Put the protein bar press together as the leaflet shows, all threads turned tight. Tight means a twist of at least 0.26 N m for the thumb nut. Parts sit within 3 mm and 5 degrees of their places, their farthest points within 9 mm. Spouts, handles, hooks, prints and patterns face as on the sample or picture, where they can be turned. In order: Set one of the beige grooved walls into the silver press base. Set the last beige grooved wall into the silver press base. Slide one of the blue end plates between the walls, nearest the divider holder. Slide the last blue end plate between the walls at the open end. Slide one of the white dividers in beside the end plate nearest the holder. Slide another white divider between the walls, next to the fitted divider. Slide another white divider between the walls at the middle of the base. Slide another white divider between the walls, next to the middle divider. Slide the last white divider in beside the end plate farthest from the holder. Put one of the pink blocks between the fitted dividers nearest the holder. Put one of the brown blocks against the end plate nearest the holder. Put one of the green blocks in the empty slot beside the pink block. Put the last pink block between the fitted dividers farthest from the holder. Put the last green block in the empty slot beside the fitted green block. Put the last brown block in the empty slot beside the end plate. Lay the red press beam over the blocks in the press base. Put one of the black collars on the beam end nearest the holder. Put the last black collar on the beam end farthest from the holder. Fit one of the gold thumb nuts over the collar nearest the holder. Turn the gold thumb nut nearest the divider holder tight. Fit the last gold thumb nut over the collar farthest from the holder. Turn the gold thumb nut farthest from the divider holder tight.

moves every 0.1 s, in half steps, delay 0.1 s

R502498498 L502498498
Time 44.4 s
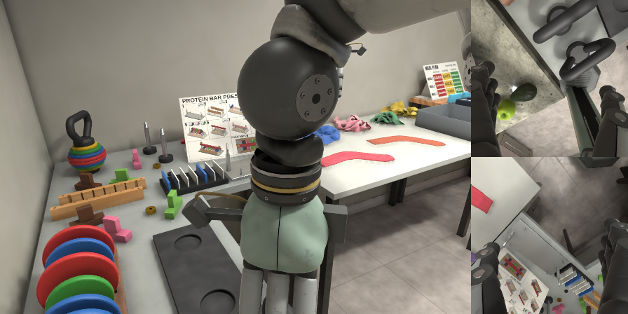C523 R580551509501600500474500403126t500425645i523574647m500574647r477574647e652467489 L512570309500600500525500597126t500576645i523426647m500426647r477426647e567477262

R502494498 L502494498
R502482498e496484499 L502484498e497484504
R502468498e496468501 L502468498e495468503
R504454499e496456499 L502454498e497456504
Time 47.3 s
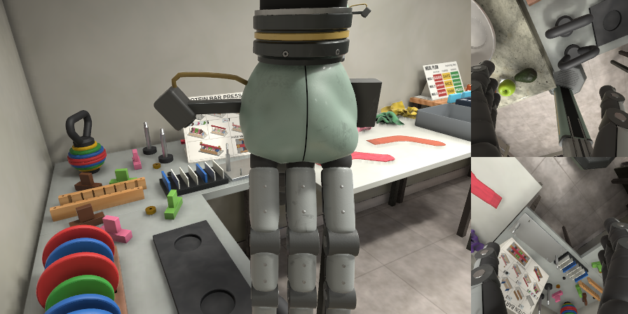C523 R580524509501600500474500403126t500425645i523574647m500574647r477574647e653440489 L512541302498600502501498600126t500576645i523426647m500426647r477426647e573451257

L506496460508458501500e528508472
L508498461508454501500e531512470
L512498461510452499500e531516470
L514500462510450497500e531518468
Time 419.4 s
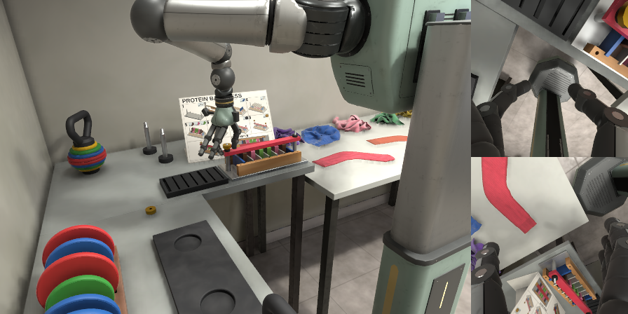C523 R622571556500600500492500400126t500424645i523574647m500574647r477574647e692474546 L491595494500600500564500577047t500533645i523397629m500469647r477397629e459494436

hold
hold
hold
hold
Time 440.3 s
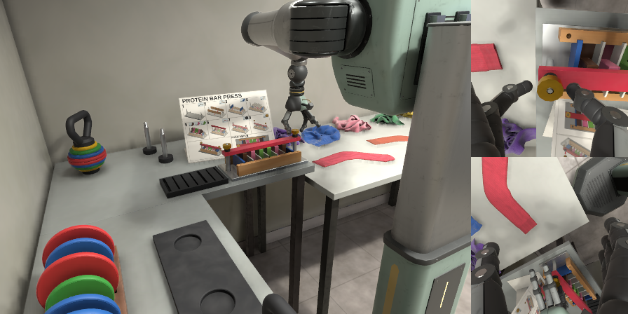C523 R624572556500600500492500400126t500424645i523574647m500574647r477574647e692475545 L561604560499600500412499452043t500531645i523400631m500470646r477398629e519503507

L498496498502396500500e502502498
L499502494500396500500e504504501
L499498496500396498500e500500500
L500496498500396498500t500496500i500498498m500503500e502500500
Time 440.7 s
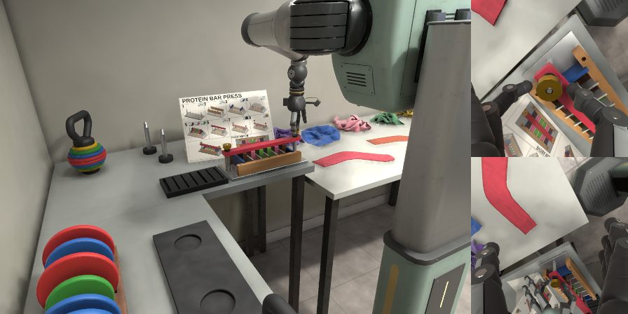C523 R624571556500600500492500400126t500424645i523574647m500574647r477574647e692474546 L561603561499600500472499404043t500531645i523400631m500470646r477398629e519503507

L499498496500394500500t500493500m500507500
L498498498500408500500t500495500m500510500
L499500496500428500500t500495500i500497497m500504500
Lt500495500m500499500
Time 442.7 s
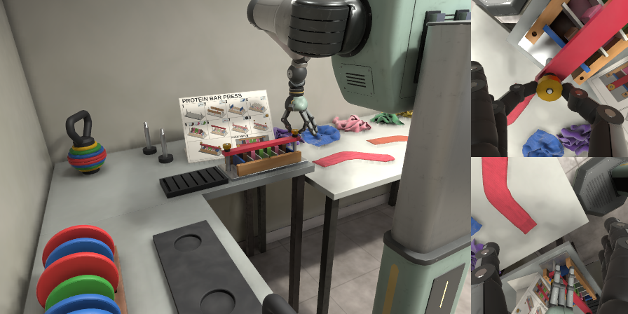C523 R623571556500600500492500400126t500424645i523574647m500574647r477574647e692474546 L561604561499600500416500554025t500522644i523414642m500480646r477419644e524491507

L503496496502608500500e506504503
L503496496502606500500e502500500
L501496496500606500500e502504500
L501496496500608500500e502502500
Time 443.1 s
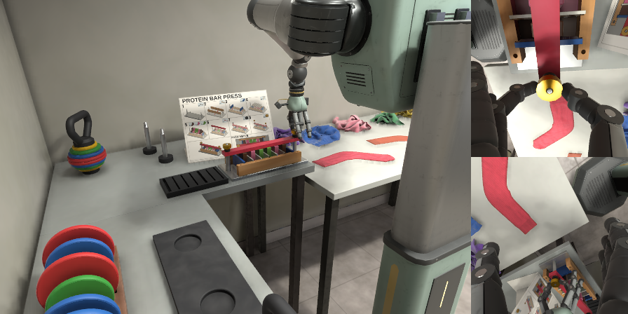C523 R623571556500600500492500400126t500424645i523574647m500574647r477574647e692474546 L561604561499600500481500598025t500522644i523414642m500480646r477421645e525491507

L503496496500606500500e502500500
L503496496500606500500e502500500
L501496496500606500500e502502500
L501496496502606500500e500502500
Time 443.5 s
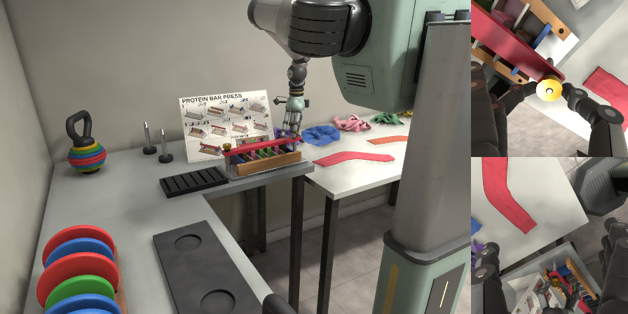C523 R624571556500600500492500400126t500424645i523574647m500574647r477574647e692474546 L561604561499600499557501582025t500522644i523413642m500479646r477421645e525491508

L501496494502606500500e500500500
L501496496500606498500e504506503
L501496496500606500500e504508503
L501496496500608500500
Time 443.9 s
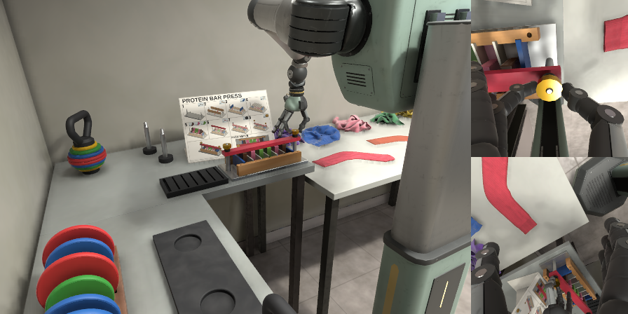C523 R624571556500600500492500400126t500424645i523574647m500574647r477574647e692474546 L561604561499600500599501516025t500522644i523413642m500479646r477421645e525491508

L501496494500606498500
L501496494500594498500t500488496i500499499m500519493r500501500
L501496496500572500500t500501500i500499500m500501500r500499500
L501496496500546500500m500499500r500499500
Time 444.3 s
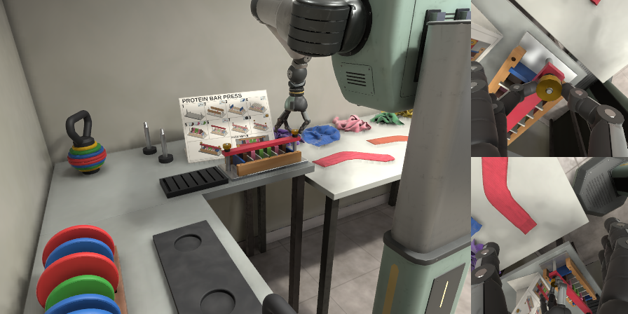C523 R624571556500600500492500400126t500424645i523574647m500574647r477574647e692474546 L561604561499600500584501446026t500522644i523414642m500478646r477422645e527487508

L501496496500520500500t500501500i500499499
Lt500501500r500501500
Lt500502500i500498499m500501499r500499499
Lt500505500m500497499r500497499
Lt500506500i500492494m500495499r500488493
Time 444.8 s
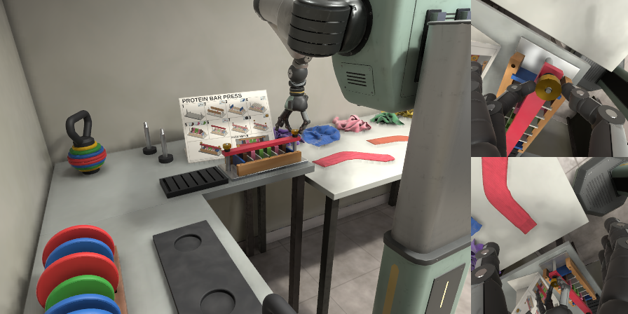C523 R624571556500600500492500400126t500424645i523574647m500574647r477574647e692474546 L561604561499600500575501434031t500524644i523413641m500476646r477421645e529485508

L499498496i500490492m500494500r500485491
Lm500497501r500484489
L499498496500484500500t500502501r500488491
L498500498500462500500i500495496r500492494
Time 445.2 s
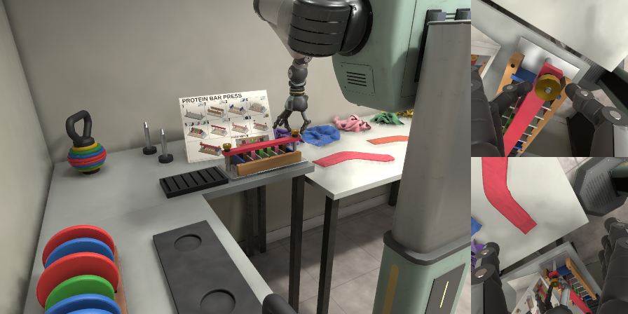C523 R624571556500600500492500400126t500424645i523574647m500574647r477574647e692474546 L561604560499600500576501435041t500530644i523408638m500470646r477406636e529485508

L498500498500434500500i500495496r500495496
L498498498502410500500i500495496
L497498495502396500500
L496498497500394500500
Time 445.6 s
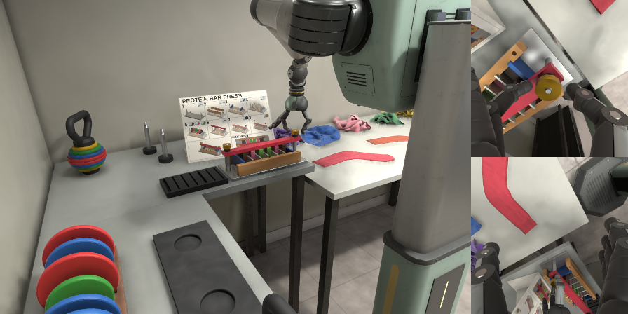C523 R624571556500600500492500400126t500424645i523574647m500574647r477574647e692474546 L561604561499600500597501475043t500531645i523405636m500470647r477398630e526489508

L498498498500394500500i500496497
L501498496500394500500
L501498496500394500500i500496497
L498498498500392500500i500496496
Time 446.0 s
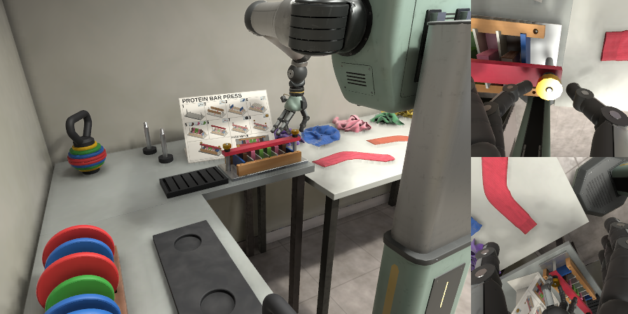C523 R624571556500600500492500400126t500424645i523574647m500574647r477574647e692474546 L561604560499600500586501552043t500531645i523402633m500470647r477399630e522496507

L498500498500392500500i500496496
L499500496500396500500
L499498496500394500500e500514500
L501498496500392500500e504502499
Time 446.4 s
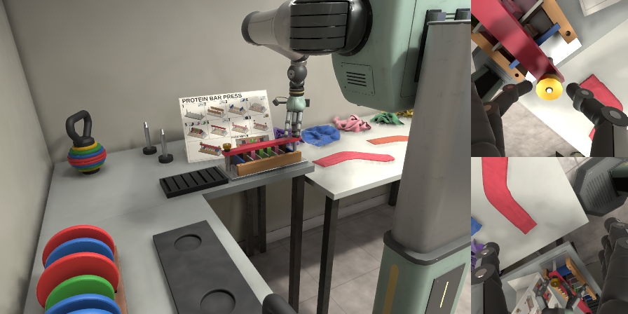C523 R624571556500600500492500400126t500424645i523574647m500574647r477574647e692474546 L561604560499600500522501597043t500531645i523401633m500470647r477399630e519503507

L501498496500396500500e506502503
L501498496500396500500e506498501
L498498498500392500500e506498501
L498498498500394500500e506502503
